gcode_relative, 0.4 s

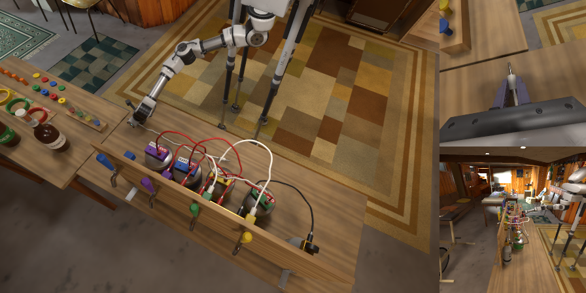R 744 -474 16, -1 -58 -82, -100 1 1, 16. Base. Camera 1187 250 1085, -44 -17 -88, -45 89 5

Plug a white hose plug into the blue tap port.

G91 G1 X-2.5 Y6.6 Z48.8 A0.3 B0.2 C1.6 S0.1
